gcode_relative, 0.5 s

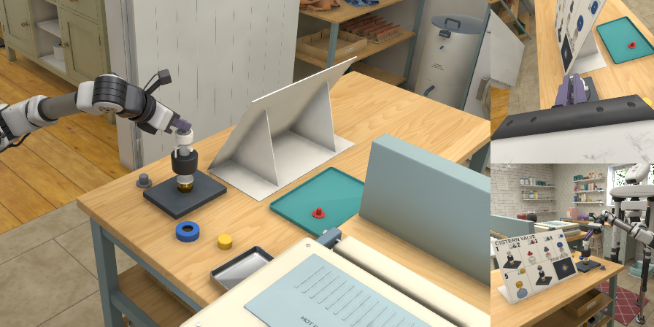R 706 -252 204, 72 -38 -59, -46 -89 0, 6. Base. Camera -331 -782 845, 79 29 -54, 36 -93 4

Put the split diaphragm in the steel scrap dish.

G91 G1 X0.0 Y0.5 Z-0.1 A0.0 B0.0 C0.0 S0.0
